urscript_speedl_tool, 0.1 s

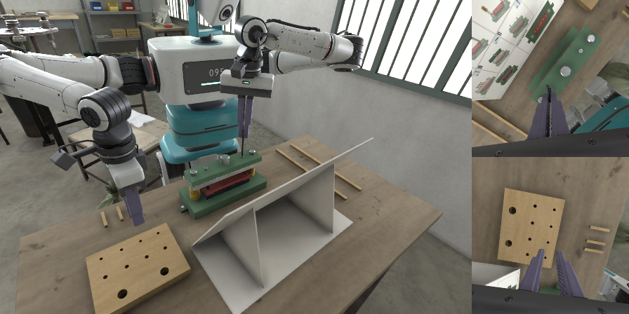R -211 431 371, -1 100 0, -59 0 81, 25. L 36 336 600, 0 100 0, -98 0 18, 4. Base. Camera 539, 2 58 82, 100 -4 0

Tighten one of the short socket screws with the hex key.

speedl(in_tool([0.000, 0.000, 0.000, 0.00, 0.00, 0.00]), a=5) # right
rq_move(204) # right
speedl(in_tool([-0.002, 0.002, -0.080, 0.05, -0.03, -0.65]), a=5) # left
rq_move(255) # left
set_base([0.000, 0.000, 0.00])
